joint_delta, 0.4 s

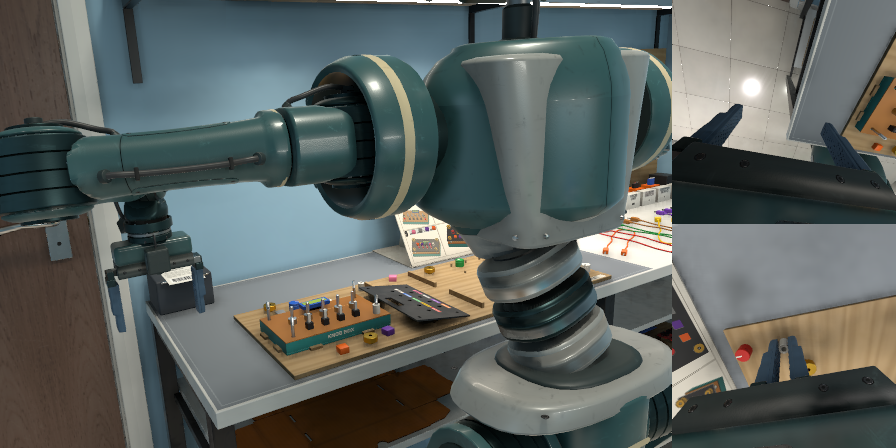R joints 61 64 -74 67 -97 75 -90, 477 -512 36, 1 0 -100, -100 -3 -1, 13. L joints 86 85 -97 114 85 -80 29, 361 407 123, 0 -1 -100, 0 -100 1, 110. Torso joints 416. Base. Camera -488 539 448, 86 -45 -24, -48 -88 -6

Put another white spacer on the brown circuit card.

R528512482642481530634487 L500500500500500501500500 B500500500
